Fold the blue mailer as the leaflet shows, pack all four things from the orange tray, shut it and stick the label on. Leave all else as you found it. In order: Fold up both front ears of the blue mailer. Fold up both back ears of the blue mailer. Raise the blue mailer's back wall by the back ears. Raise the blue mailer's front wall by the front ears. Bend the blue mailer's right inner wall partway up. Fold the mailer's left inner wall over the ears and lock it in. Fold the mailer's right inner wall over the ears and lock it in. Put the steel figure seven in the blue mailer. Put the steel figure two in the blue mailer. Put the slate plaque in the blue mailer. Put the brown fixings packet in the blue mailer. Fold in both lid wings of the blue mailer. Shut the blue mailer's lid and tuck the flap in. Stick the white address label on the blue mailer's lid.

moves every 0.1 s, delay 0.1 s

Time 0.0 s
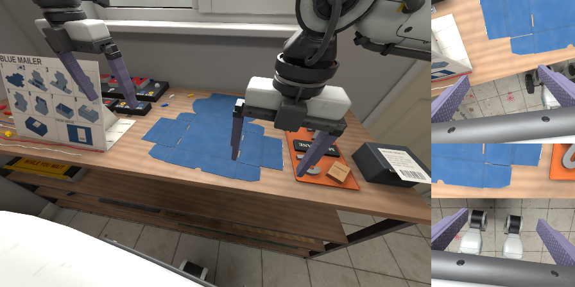C546 R527567300500600500594500467128e594510267 L430554344500600500594500467128e386495283

hold
R500498500 L500497500
R500491500e500491500 L500491500e500491500
R500483500e500482500 L500483500e500482500
R500476500e500477500 L500477500e500478500
R500474500e499477500 L500474500e501477500
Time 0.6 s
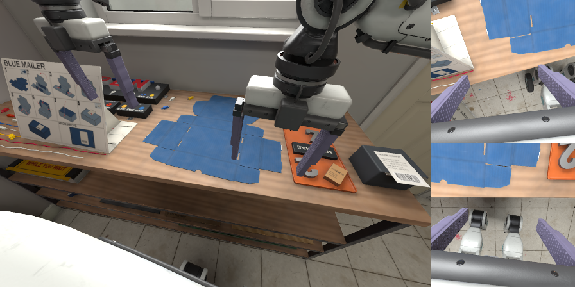C546 R527567301500600500594500467128e593511267 L430553344500600500594500467128e386496283

R500476500e500478500 L500476500e501478500
R500479500e500479500 L500479500e500479500
R500480500e500479500 L500480500e500479500
R500483500e501480500 L500483500e499480500
R500490500e501486501 L500489500e498485500
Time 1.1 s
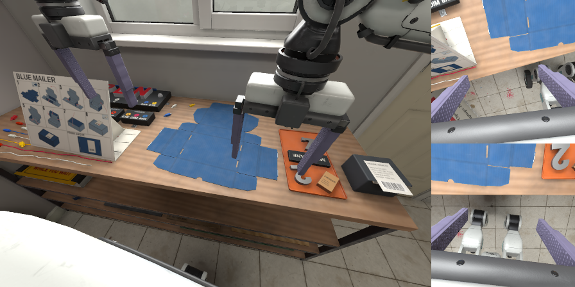C546 R527566301500600500594500467128e593510267 L430552344500600500594500467128e386494283

R500497500 L500497500
hold
hold
hold
hold
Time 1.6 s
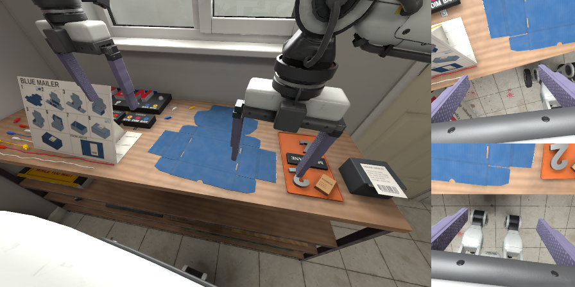C546 R527568300500600500594500467128e594511267 L430554344500600500594500467128e386495283

hold
L497500500500499500500
L493501498500497500500
L489503497500496499500
L486505496500494499500e490507491
L483508495500493498500e488508489
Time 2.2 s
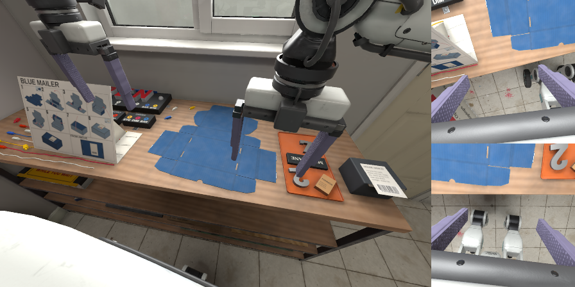C546 R527568301500600500594500467128e594511267 L427554343501600500596499470128e384497282

L481510493500492498500e486511487
L480512491499490498500e484515487
L481516490498490497500e484519487
L484520489498490496500e483524488
L488523488497491495500e484526489
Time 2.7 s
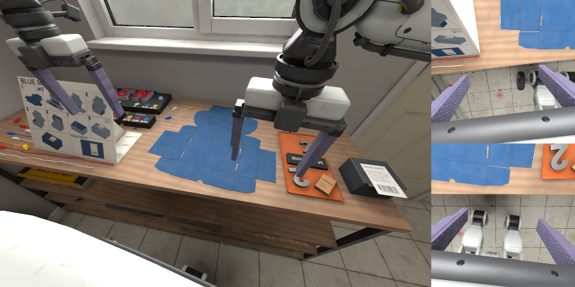C546 R527568300500600500594500467128e594510267 L416562339506600499599494489128e374507274

L494526488497492495500e486528492
L501529488496493495500e488531495
L508530489496494494500e490535498
L515530489496496494500e493537502
L523528490496499495500e497534507
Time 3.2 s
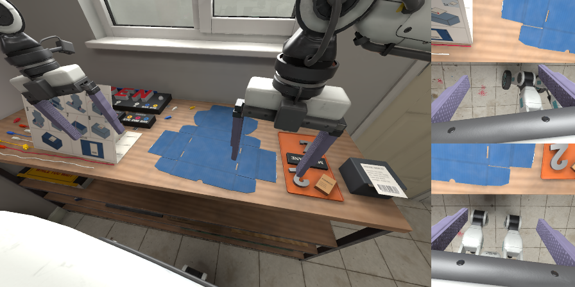C546 R527568301500600500594500467128e594510267 L416577332518598495598482503128e367525272

L530526491496501495500e501533514
L536524492497502496500e504536517
L540520493498504497500e508534521
L543516493499506497500e512525524
L544511494500507498500e515519526
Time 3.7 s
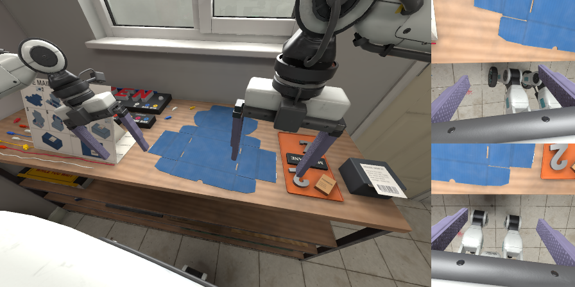C546 R527568300500600500594500467128e594511267 L435590327524596488597475500128e371543282

L543508493501508500500e517515527
L541505493502509501500e518510527
L538502493503508502500e519507526
L534500493503508502500e520502525
L529500493504508503500e518498522
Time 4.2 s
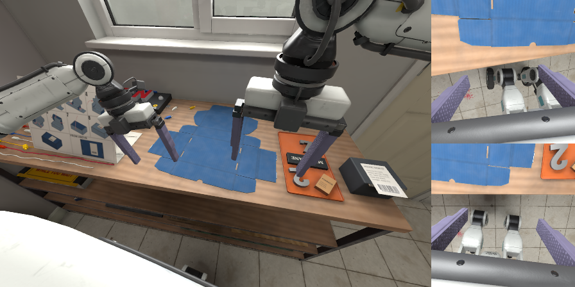C546 R527568300500600500594500467128e593510267 L457593323521597488596478485128e382548297

L525499494504507503500e516496519
L521498494504507503500e515493517
L517498495504506503500e515494515
L513498496504505503500e512495512
L510498497504504502500e508494508
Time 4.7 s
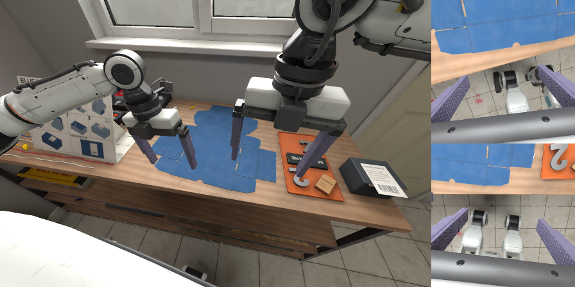C546 R527567300500600500594500467128e593510267 L469592320513599493595486471128e391545306

L507499498503502501500e508495506
L504500499501501501500e505497504
hold
hold
L500499500
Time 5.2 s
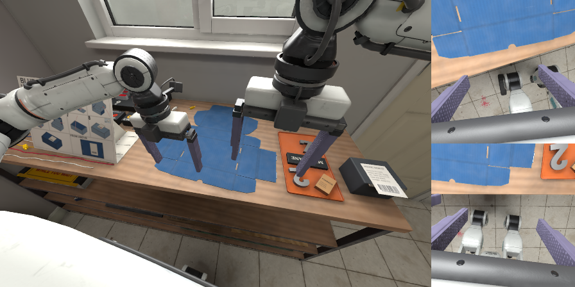C546 R527567300500600500594500467128e593510267 L472592319510599496594489467128e393543308

hold
R501500500500500500477 L500500500
R513508495500500501500
R530520489501500503460
R541527486501500504463
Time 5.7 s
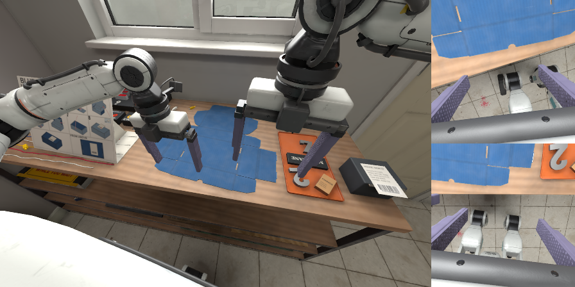C546 R531570299499600500594501467109e601514263 L472592319511599496594488468128e393543307

R543528485501500503462
R542527485501500503500
R542527485501500503476e536519459
R543528485501500503500
R542527485501500503500
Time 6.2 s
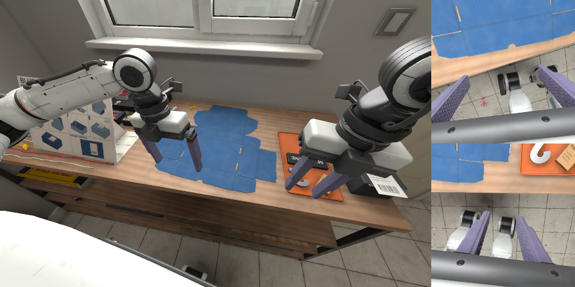C546 R554585290492600503594509467037e622526242 L472592319511599496594488468128e393543308

R529519489500500502500
R512508495
hold
hold
hold
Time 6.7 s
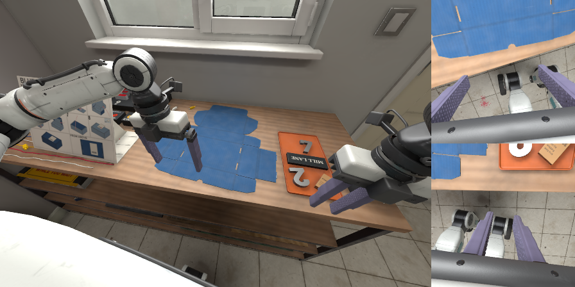C546 R564592286489599503594511467037e626530233 L472592319511599496594489468128e393543308

hold
B500500501
B500500506
B500500515
B500500526
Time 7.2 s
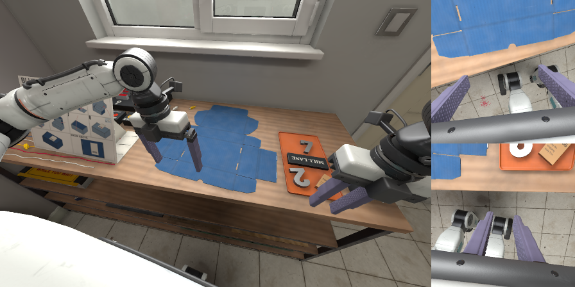C546 R564592287489599503594511467037e626530234 L472592319511599496594489468128e392543307

B500500536
R499500501 L499500500 B500500544
B500500552
B500500559
B500500566
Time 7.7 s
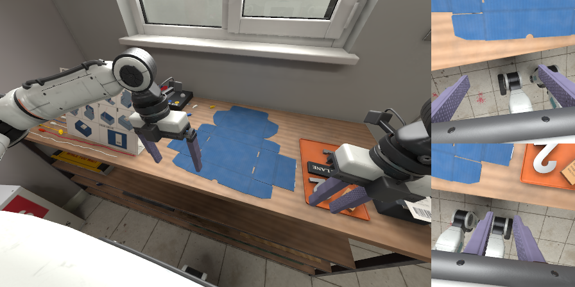C546 R564592287489599503594511467037e626530234 L471592319511599496594489468128e393543307

B500500571
L499500500 B500500575
B500500578
B500500580
B500500580
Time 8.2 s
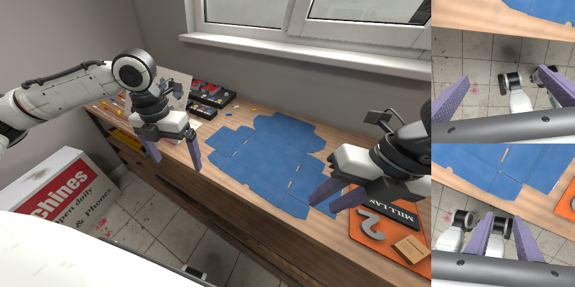C546 R564592287489599503594511467037e626530234 L471592319511599496594489468128e393543307

B500500579
B500500577
B500500574
B500500569
B500500564
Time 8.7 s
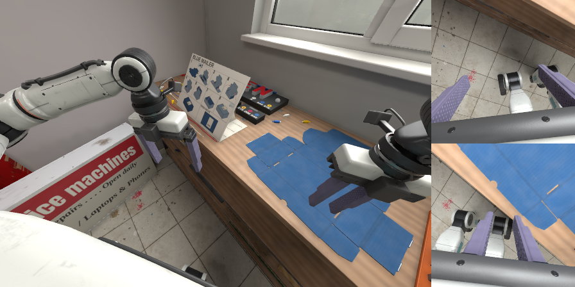C546 R564592287489599503594511467037e626530234 L471592319511599496594488468128e393543307

B500500558
B500500550
L501500500 B500500542
B500500533
B500500524
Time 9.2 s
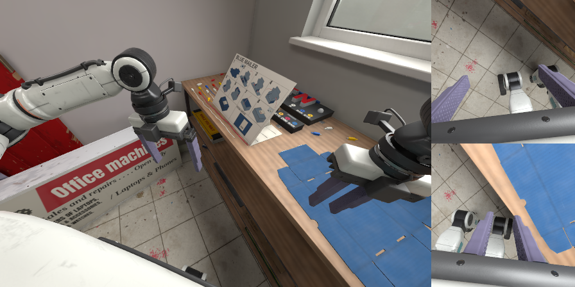C546 R564592287490599503594511467037e626530234 L471592319511599496594488468128e393543307

B500500514
R501500499 L501500500 B502500505
B512500500
B527500499
B541500500
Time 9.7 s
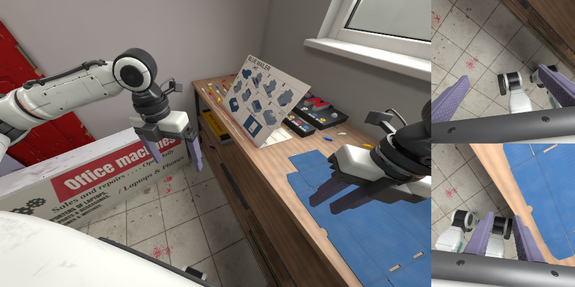C545 R564592287490599504594511467037e627530236 L472592320511599496594489467128e394544310

B550500501
B552500501
B547500501
B536500500
B519500500
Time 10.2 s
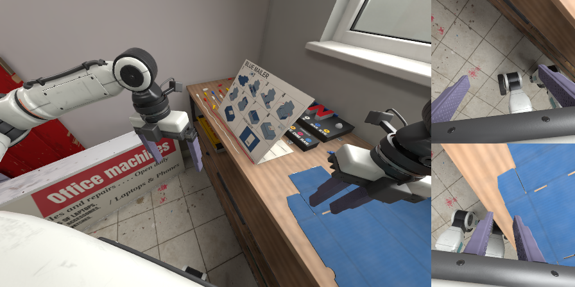C546 R564592286489599503594511467037e626530234 L472592319511599496594489468128e394543309

B505500498
B498500491
B498500480
B499500469
R501500500 L501500500 B500500459
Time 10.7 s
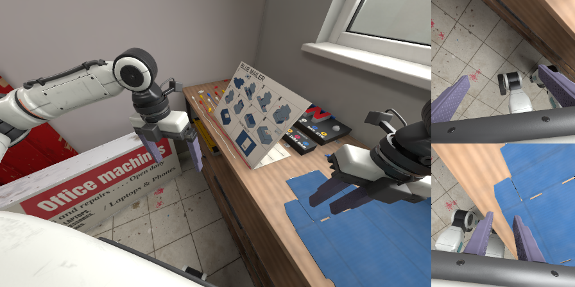C546 R564592287490599503594511467037e626530233 L472592319511599496594489467128e393543308

L501500500 B501500450
L501500500500501500500 B501500442
B500500436
R501500500 B500500430
B500500426
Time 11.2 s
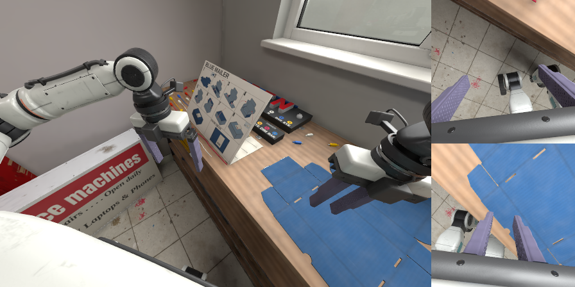C546 R564592286489599503594511467037e626530229 L472592319511599496594489467128e396543311

R500500500500501500500 B500500423
B500500421
R500500499 B500500421
B500500423
B500500426
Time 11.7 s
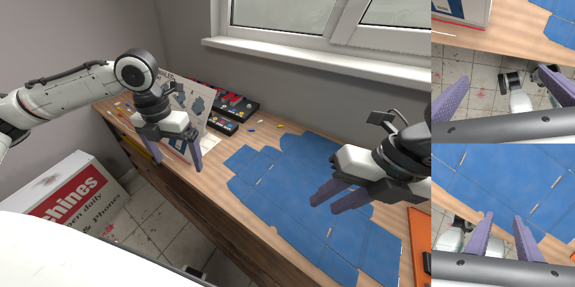C546 R564592286489599504593511466037e627530229 L472592319511599496594489467128e396543311

B500500430
B500500436
B500500443
B500500451
R499500501 B500500459
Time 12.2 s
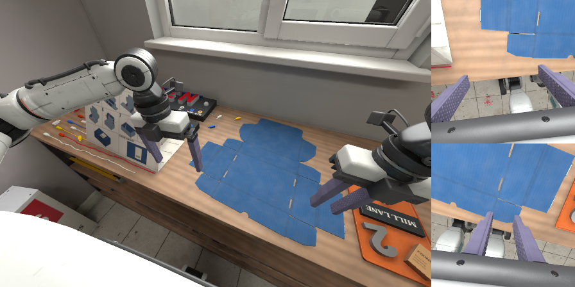C546 R564592286489599504593511466037e626530230 L472592319510599496594489467128e395543310

B500500469
B500500480
R500500500500499500500 L499500500 B500500491
hold
L499500500
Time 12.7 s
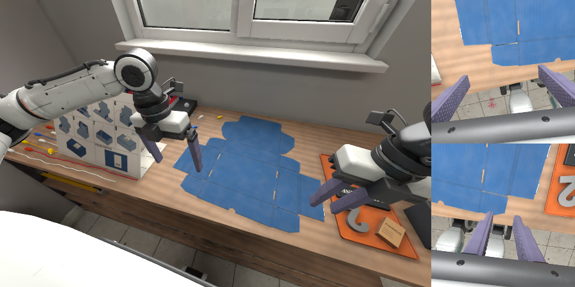C546 R564592287489599504594511467037e626530233 L472592319510599496594489467128e393543308

hold
hold
R498515499500501500500 L499515503500501500470
R496530498500502500500 L499530506500502500460
R496537498500503500500 L499537507500502500460
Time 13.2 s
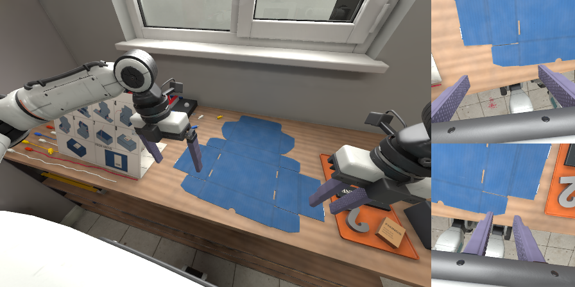C546 R563596286489599504593511466037e626533233 L471596320510599496593489466128e393546307

R496536498500503500500 L499536507501503500460
R496535498500503500500 L498535506501503500460
R496533498500503500500 L498533506500502500460
R498521499 L499521504500501500460
L500507501501500500460
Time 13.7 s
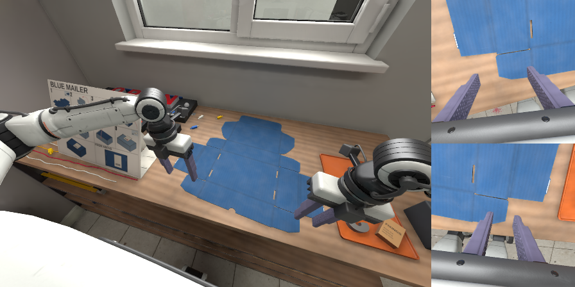C546 R561615285490599504592511461037e626540235 L471615323510599495592489462082e392552305

L500500500501500500466
hold
hold
hold
R498514501 L502514499
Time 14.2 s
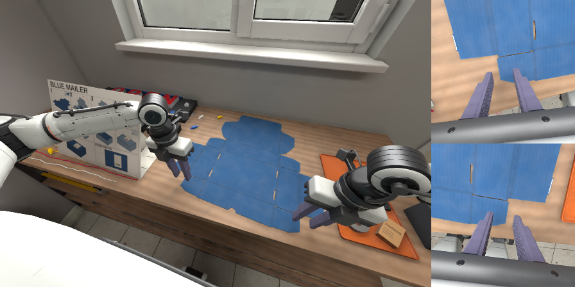C546 R561615285490599504591511461037e626540235 L471615324510599496592489461037e392552305

R496528502e497510506 L504527499
R496526501e497507506 L503525499
R498515501e499506502 L502515499
R499508500e500504500 L501508500
hold
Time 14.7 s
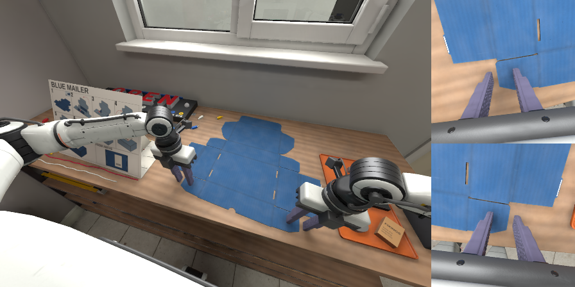C545 R560623287491599504592510461038e624543238 L472624324509600497592490461037e394555306

hold
hold
R496505502 L503505498
R494502503 L506502497
R491501504 L509502496
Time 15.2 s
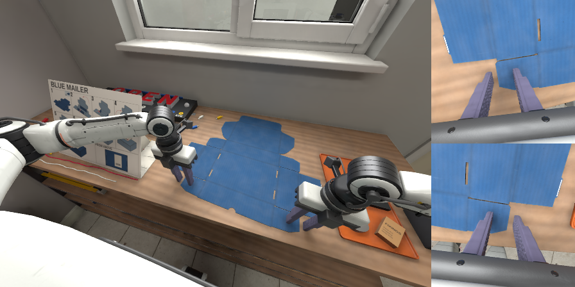C546 R560623286492600503592509461038e624543239 L472623323508600497592491461037e394555306

R491502504 L510502495
R494502502 L508502496
hold
hold
hold
R498503500499499498500 L504502498
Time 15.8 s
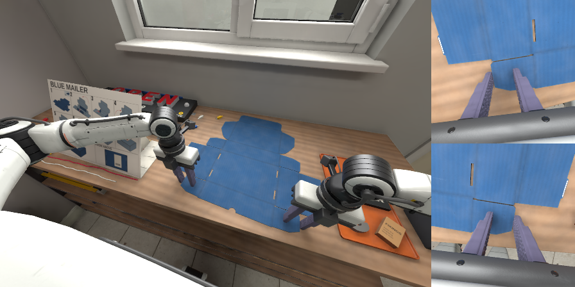C546 R558623287492600504592509461038e623543240 L474623322509600497592491461037e395556307

R500505500498499495500 L504501498
R500505500499500496500 L505496498
L505488498499500497500
L507479497497500493500
L511474495495500489500e488488494
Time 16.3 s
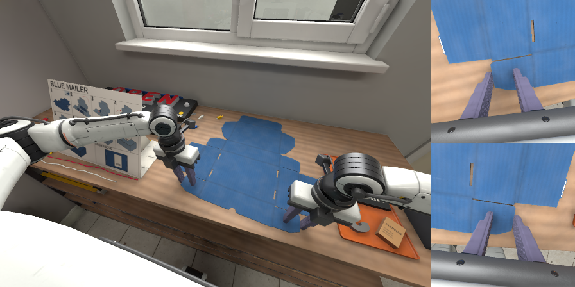C546 R558623287497600502592503461038e621543244 L474621322509600496592490462037e395555307

L517473493495500486500
L523474490495500486500
L531481487494501487500
L536490485495501488500
L540501484496501490500
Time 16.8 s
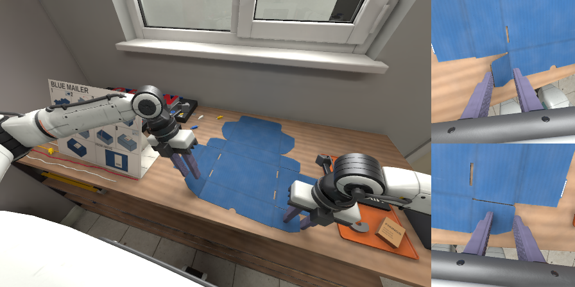C546 R559624287497600502592504461038e622543244 L481607320528595489588470463038e392551305

R500505500499500500500 L540513484496501493500
L537525485
L529534488499500498500
L526530491
L520523493
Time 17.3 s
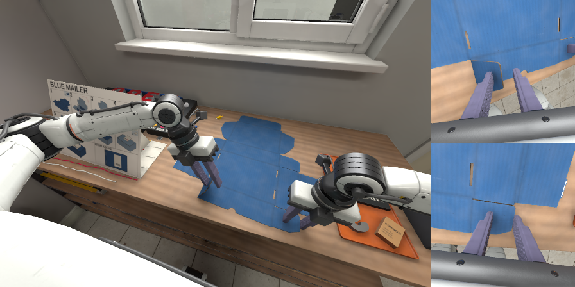C546 R558623287496600502592504461038e622543243 L501612311536592484585460464037e403559311

L512521495
L506517498
L502510500
hold
hold
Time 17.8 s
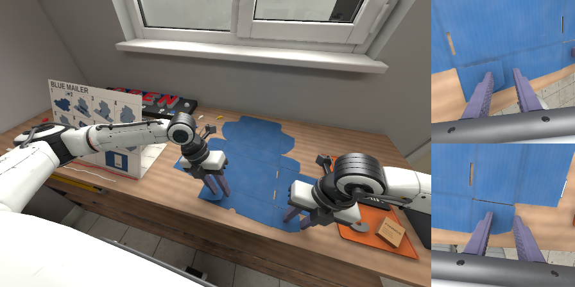C545 R558624287497600502592504461038e622543244 L505619310537592485584460464037e406562311

R500503500501500504500
R499501500502500507500
R497501501502500505500
R495501501
R494496502
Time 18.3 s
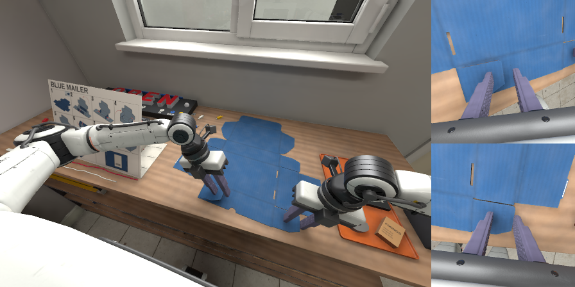C546 R558623287491599504592510461038e623543239 L505619309537592485584460464037e406562311

R494489502500500502500
R492479503503500507500
R489473504505500512500
R483472507505500514500
R476474509505500514500
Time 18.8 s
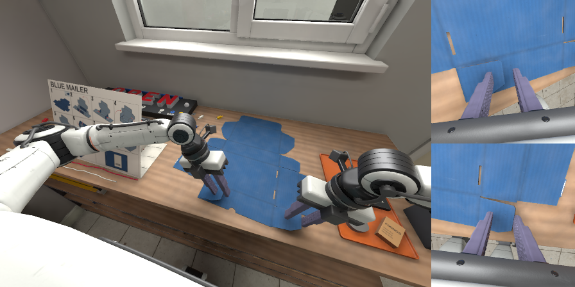C546 R557616288484598507591517461038e625541236 L505619310536592485585461464037e406562311

R469481512506500513500
R464490514505499512500
R460501516504499510500e493505517
R461513515502499508500
R466526514
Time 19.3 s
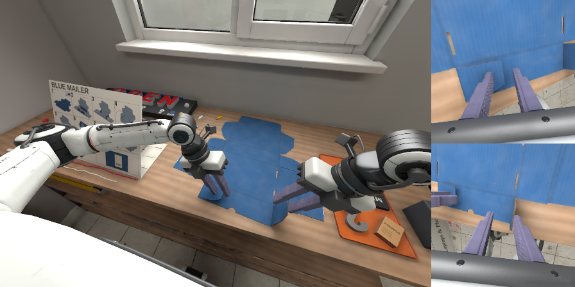C545 R541603295465592516585538464036e624540241 L505619310537592485584460464037e406562312

R473534511500500502500
R475528511
R481522508 L501505500
R488519505
R495513503
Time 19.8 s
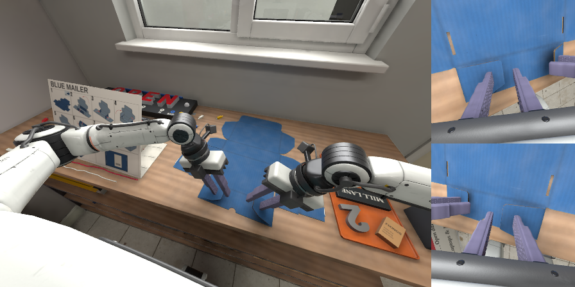C546 R528616299463591515584540464038e617548250 L505619309537592485584460464037e406562311

R499506502
R500502501
hold
hold
R509490497498500493497 L493492504502500505497
R518479494496500487493 L483479507505500511493e509479511
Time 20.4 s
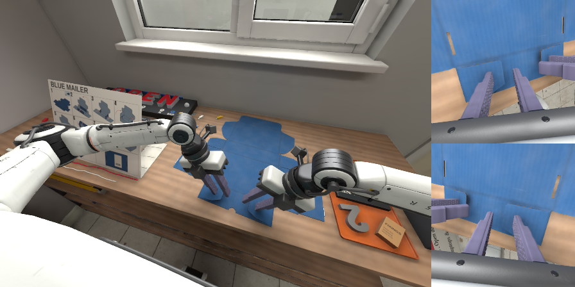C546 R527619300463591516584541464037e616549251 L505619309537592485585460464037e406562311

R522480492498501484500 L478478509510499513500e506478510
R524490489501502481487 L475488509514499513487e503484506
R528500486504502477500 L471499510518498513500
R530504486506502476476 L469504511521498513476
R520503491504501484500 L479503507514499508500
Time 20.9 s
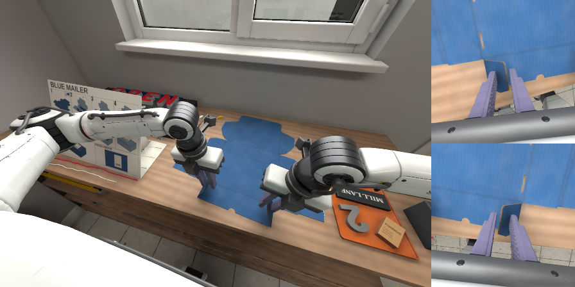C546 R539612294494599515592511462024e612538256 L493613314515599506591489461024e408554315

L495503501504500502500
R501503501500500500500 L500503501500500500500
hold
hold
hold
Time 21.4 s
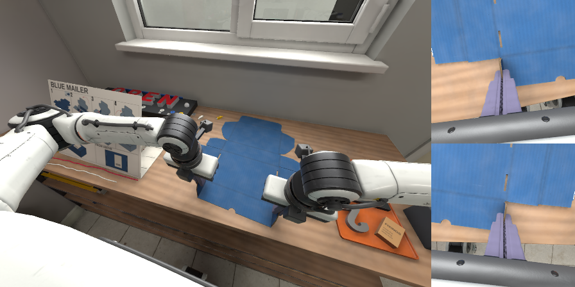C546 R544612292508598519592500461002e610536259 L487612316508598519592500461001e408553315

R499503501 L499503500
R498503501 L497503500
R497503501 L496503499
R496503501500499500500 L495503499500499501500
R495503500 L494504499
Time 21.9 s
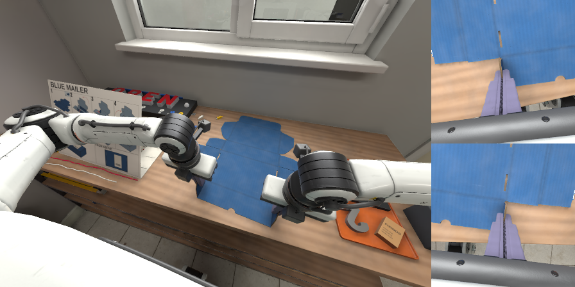C546 R543612292509598519592499462002e609535260 L486612316509598519592499462001e407553314

R495503500498500502500 L494503500499499502500
R498501503491500505500 L496502503491499505500
R502499507482500507500 L500499507482500508500
R504497510477500509500 L503497510478500509500
R504498510477500509500 L503498510477500509500
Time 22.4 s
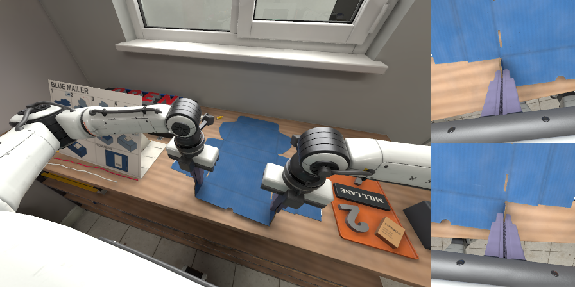C546 R543611294501600502593500462002e610536260 L486611318501600502592500462001e409552316

R504499510478500508500 L503499510478500509500
R504500510478500508500 L504500510478500509500e534495511
R504501511478501508500 L504501511478500509500e537489511
R504502511478501508500 L504502511478500509500e540486509
R504503510479500508500 L504504510479500509500e545490506
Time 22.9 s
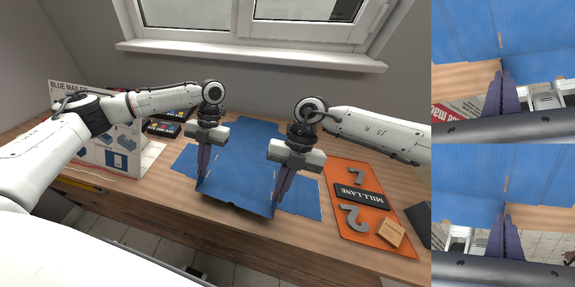C546 R545609300482588456593500462002e600543268 L488609323482588456593500462001e432548322

R504504510481500507528 L503504510481500508528e549496503
R503503506488500505500 L502504507488500505500e534499500
L501503503
R500502500
hold
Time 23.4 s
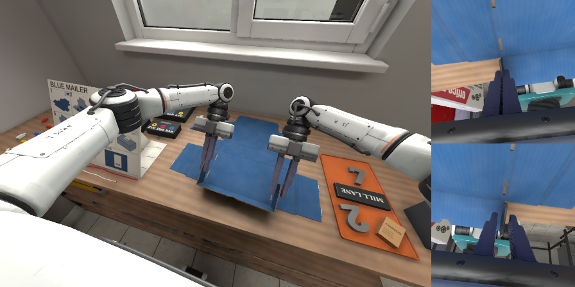C546 R546610302475576440593500462030e590547274 L489610326475576440593500462023e446546323

hold
hold
hold
hold
R510499521514501494506 L507499521514500494506e491481503
R522499541528501490507 L512499544527500489507e478471502
